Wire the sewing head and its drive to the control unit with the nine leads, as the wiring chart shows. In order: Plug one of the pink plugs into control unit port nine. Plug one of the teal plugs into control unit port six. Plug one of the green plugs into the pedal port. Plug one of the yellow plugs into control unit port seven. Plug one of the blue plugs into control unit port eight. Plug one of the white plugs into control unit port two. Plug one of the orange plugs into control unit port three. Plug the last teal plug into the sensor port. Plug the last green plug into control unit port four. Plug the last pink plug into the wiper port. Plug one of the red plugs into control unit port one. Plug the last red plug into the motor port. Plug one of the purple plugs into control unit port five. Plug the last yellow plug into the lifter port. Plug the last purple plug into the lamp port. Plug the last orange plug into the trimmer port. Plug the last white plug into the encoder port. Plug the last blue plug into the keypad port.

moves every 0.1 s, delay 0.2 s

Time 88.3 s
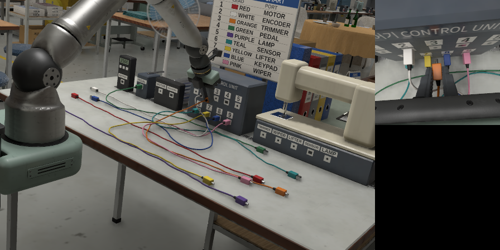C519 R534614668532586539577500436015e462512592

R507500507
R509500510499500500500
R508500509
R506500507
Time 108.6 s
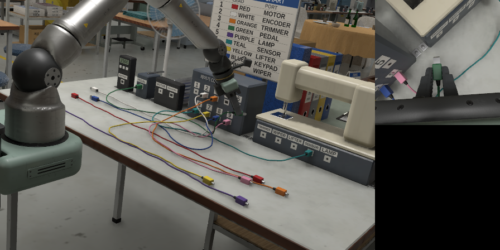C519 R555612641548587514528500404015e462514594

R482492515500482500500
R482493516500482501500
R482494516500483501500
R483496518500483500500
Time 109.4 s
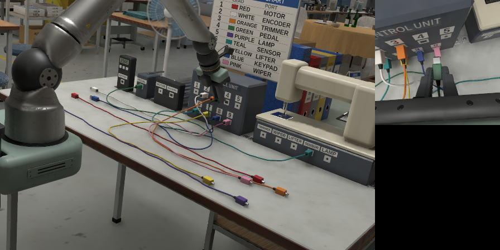C519 R541608655535587535571500430015e467507582

R505512509500496500500
hold
hold
hold
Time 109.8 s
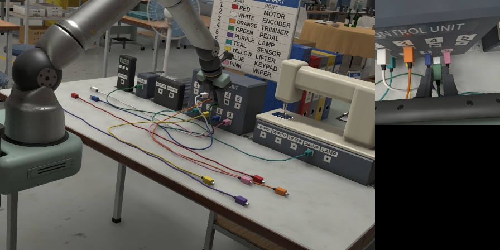C519 R543613659532587538576500435015e472512582

R505500505
R509500510
R509501510
R508500508
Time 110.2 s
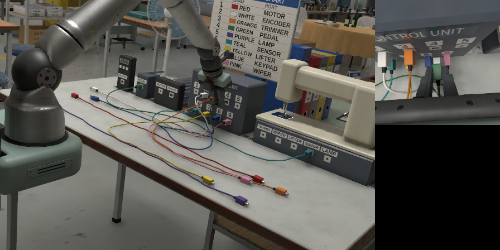C519 R545613662532587538576500435015e473514584

R508500508
R507500508
R508500509
R507500508
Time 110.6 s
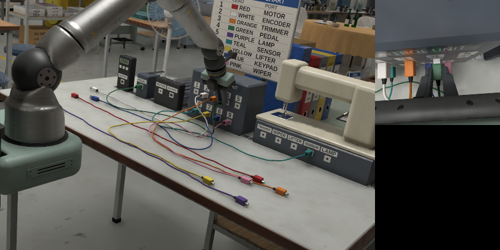C519 R547613665531587537576500435015e474517586

R507501508
R505500505
hold
hold
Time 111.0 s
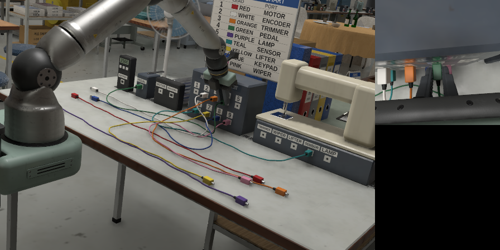C519 R548613666531588537576500435015e475518587

R502500502501500499500
R499500499500500500500
R499500498500500500500
hold
hold
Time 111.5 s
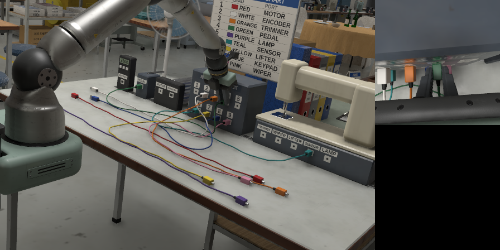C519 R548613666532587537576500435015e475518587

hold
R500500500500500500500
hold
hold
hold
R500500500500500500515
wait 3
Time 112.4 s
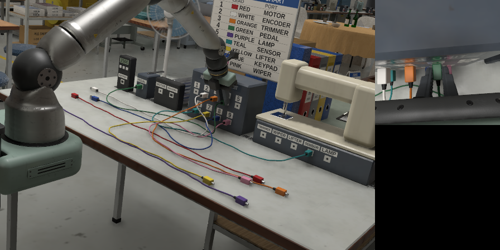C519 R548613666532587538576500436028e475518587

R498495496500501500500
R493483488500502501500
R491476477500506501500
R495482464500512500500
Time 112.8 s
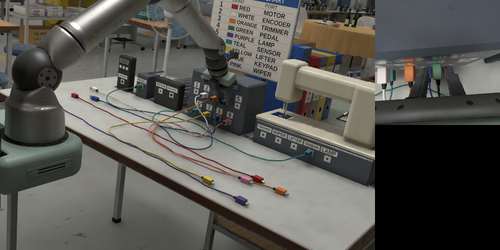C519 R547611664532587537576500435030e473514585

R499493455499517500500
R503501452499519500500
R505506452500519500500
R506509452500518500500
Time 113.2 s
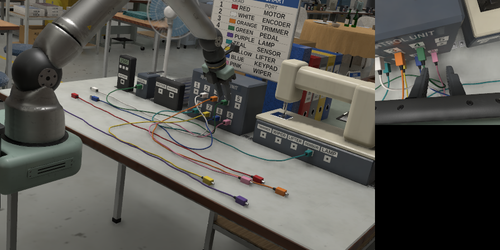C519 R547605647538587530561500421030e465505580

R506509451500518500500
R506509452500519500500
R506509452499519499500
R505509452499519499500
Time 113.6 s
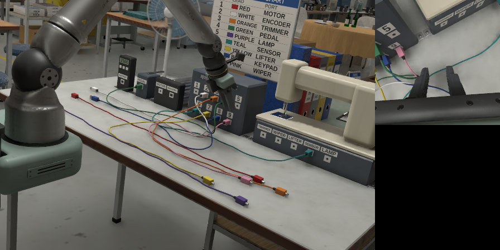C519 R550609626545587519536501407030e461502580

R505509452500519500500
R505509451500518500500
R505510451499518500500
R505509452499519500500
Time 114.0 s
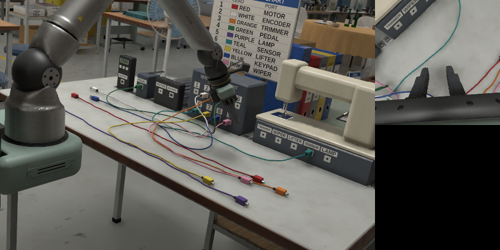C519 R554613602549587503504501400030e460502582

R505509452500519500500
R504509451500518500500
R504510451499518500500
R504512452499519500500
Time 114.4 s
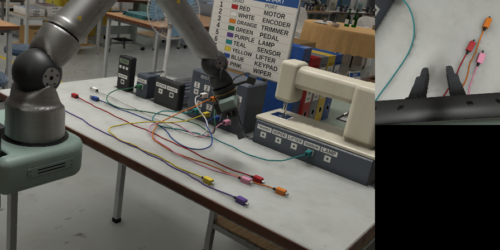C519 R557617583549587490479501402030e462505583

R504514457500518499500
R503518467500516499500
R501518478499512500500
R500510490499506500500
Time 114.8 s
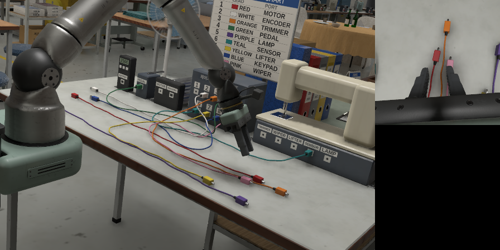C519 R560624561544587476450501413030e469511586

hold
hold
hold
hold
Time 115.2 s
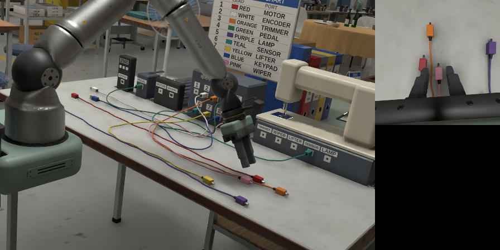C519 R560626559543586473446500416030e470514587

R498514501500501501500
R497527501500502501500
R498526501500502500500
R499517500501501500492
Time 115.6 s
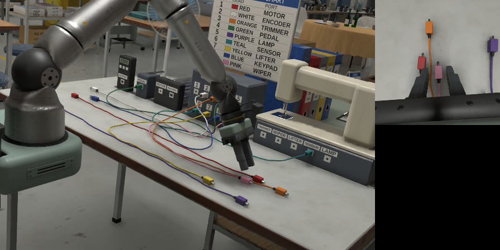C519 R559632559541587472445500417030e472518589

R500510500
R500505500
hold
R500500500
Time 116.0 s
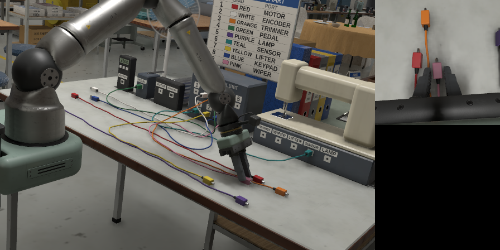C519 R559638559541587472444500417022e475521590

R500500500500500500478
R500500500
hold
hold
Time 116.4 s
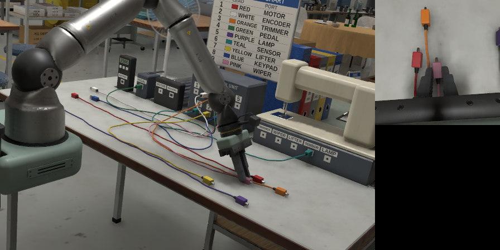C519 R559638559541587472444500417015e475521590

R500488500500497500500
R501475502500493500500
R504472507500488500500
R507477514500484500500
R510482520500483500500
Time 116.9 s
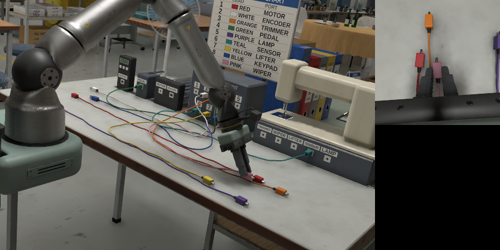C519 R560629561544587477453500412015e472513585

R513486523500483500500
R514491526500483500500
R514495527500482500500
R514497528501482499500
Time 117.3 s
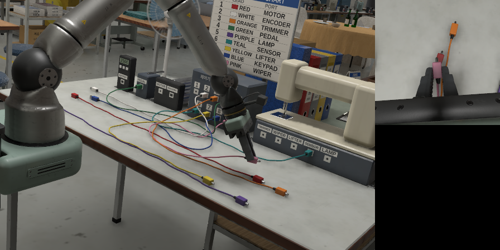C519 R565623571548587489478500402015e472508577

R514498528501483499500
R513499528500483500500
R513499528500482500500
R513499527501482500500
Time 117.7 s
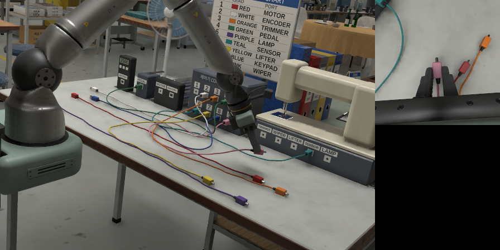C519 R569622582550587501501500400015e477508571

R513499527501483500500
R513499528500483500500
R512499528500483500500
R513500528501482500500
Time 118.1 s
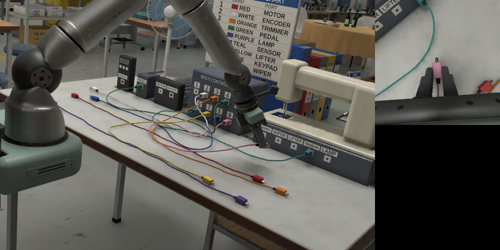C519 R575621595548587514528500404015e483511564

R513501527501482500500
R513502526500483500500
R513504526500483500500
R513508526501483500500
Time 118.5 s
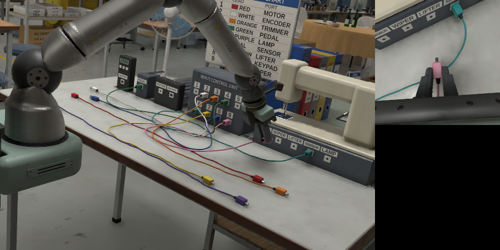C519 R580622607542587526553500415015e492518557

R513511523501483500500
R512515520500487500500
R511517516500492500500
R507511510501496499500
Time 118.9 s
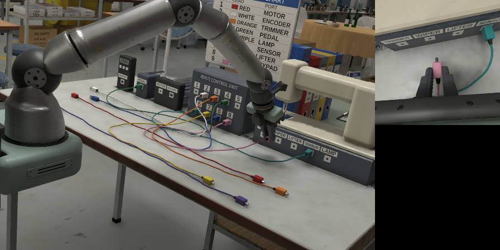C519 R585627619533587537574500433015e500531555

hold
R500500500500500500500
hold
hold
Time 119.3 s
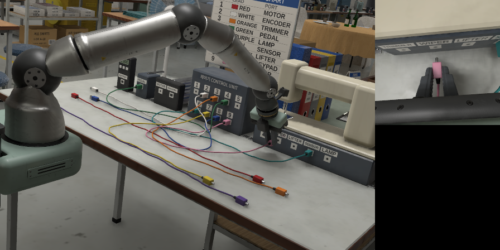C519 R587629622532586539576500435015e502535555

hold
R505499505
R509499509
R509500510499500500500
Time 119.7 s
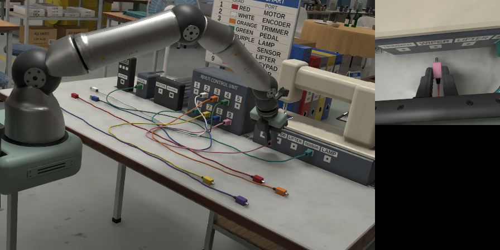C519 R587630622532587538576500435015e503536556

R507500508
R506500506
R506500506
R507500507
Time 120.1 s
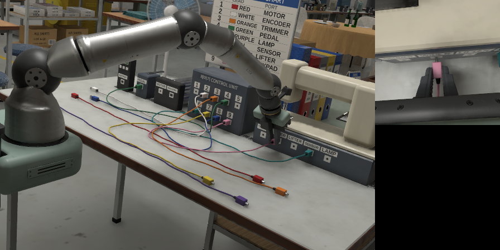C519 R591629626531587537576500436015e503541560

R508500508
R508500507
R505500505
hold
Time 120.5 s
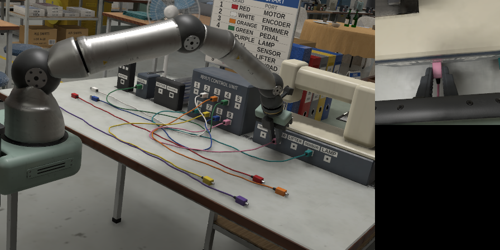C519 R592629627531588537577500436015e504543561

hold
R502500502501500499500
R499500499500500500500
hold
hold
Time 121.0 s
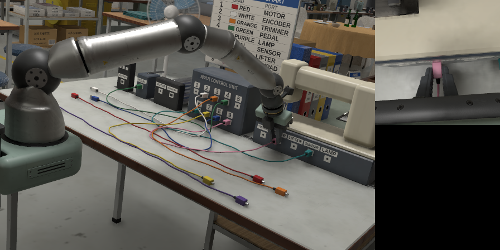C519 R592629627531588537577500436015e504542561

R499500499500500500515
hold
R499499499
hold
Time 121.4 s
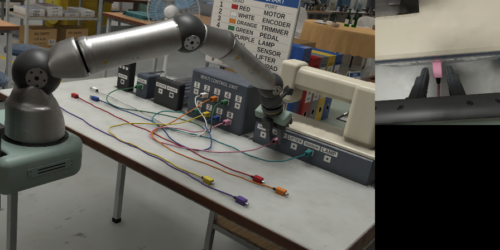C519 R592629627531588537577500436030e503542561

R499498499
R495488493500502500500
R491478487500505500500
R490478482500510500500
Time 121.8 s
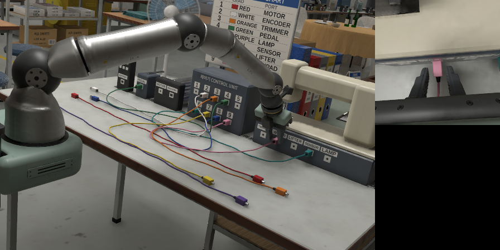C519 R591627626531588536576500435030e502539560

R490486480500515500500
R491492478500518500500
R491494476500518500500
R491497475500518500500
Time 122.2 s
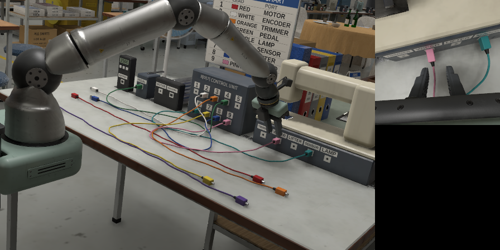C519 R586620615540587528557500418030e496525560

R491498475500518500500
R491500474500518500500
R491501474500518500500
R491501474500519500500
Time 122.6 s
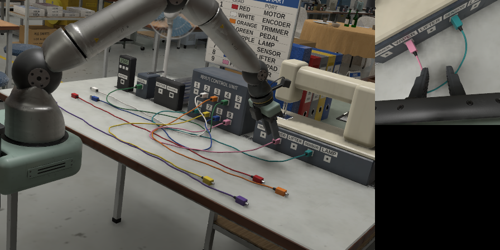C519 R583619604546587517533501405030e488517564

R491501475499519500500
R491501475499518500500
R490502474500518500500
R490502473500518500500
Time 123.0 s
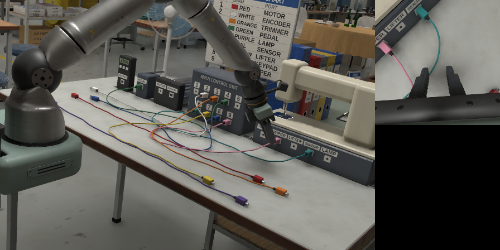C519 R580620594549587504508501400030e482514571

R490501475499518500500
R490501475499518500500
R490502474500518500500
R490502474500518500500
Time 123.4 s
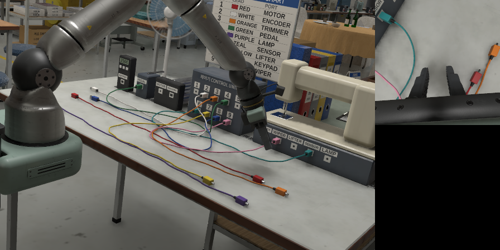C519 R575620580548587489477501403030e477513578

R489503475499519500500
R489504475499519500500
R490506475499518500500
R492510479499518500500
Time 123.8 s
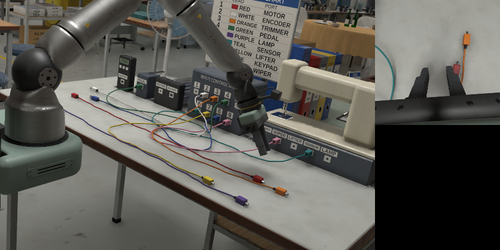C519 R572621570544587477453500412030e474515584

R493515485500517500500
R496510492500510500500
hold
hold
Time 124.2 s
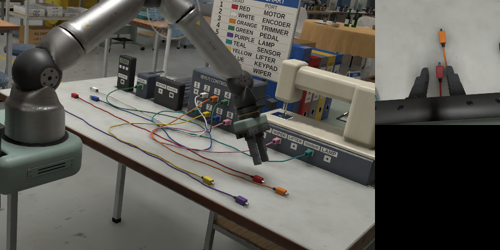C519 R569626563538587468434500425030e475521589

hold
R499515501
R498528502500501500500
R499526502
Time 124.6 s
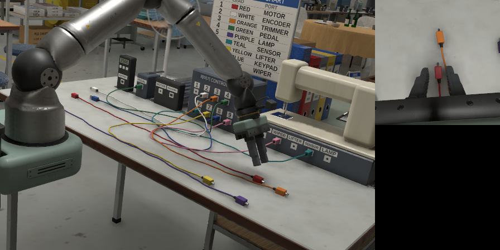C519 R569631563537587467434500425030e476522590

R499517501500500500492
R499510500
R500505500
hold
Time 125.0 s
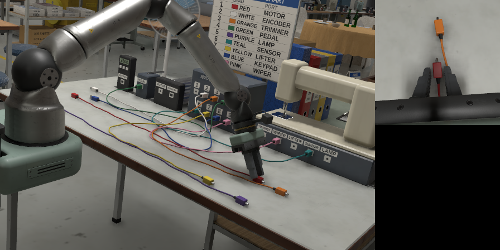C519 R568637564537587467434500425022e478528592

hold
R500500500500500500478
hold
hold
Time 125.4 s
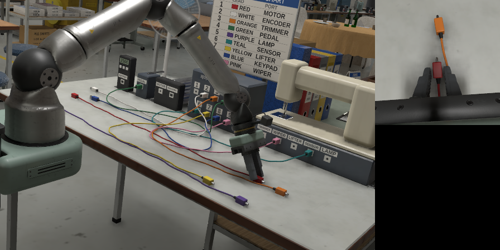C519 R568638564537587467434500425015e478528592

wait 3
R500483501500497500500
R498467505500493500500
R492463518500488500500
R487469532499484500500
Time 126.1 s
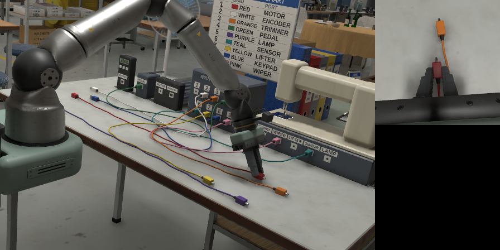C519 R568630564539587469438500422015e476522590

R483478541499483500500
R481486545500483500500
R481491547500483500500
R480492548500483500500
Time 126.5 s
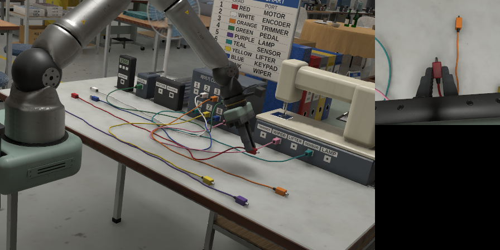C519 R560620581546586479459500409015e464511590

R479492549500483500500
R479492548500483500500
R479493548501483501500
R479493547501482501500
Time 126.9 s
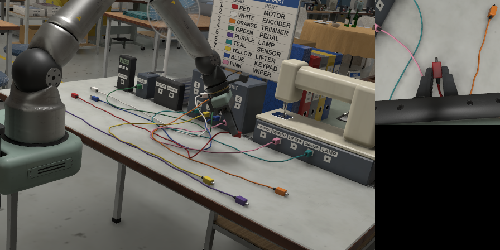C519 R550616602550586492485500401015e454506591

R479492548500482500500
R478492548500483500500
R479493548500483500500
R479493547500483500500
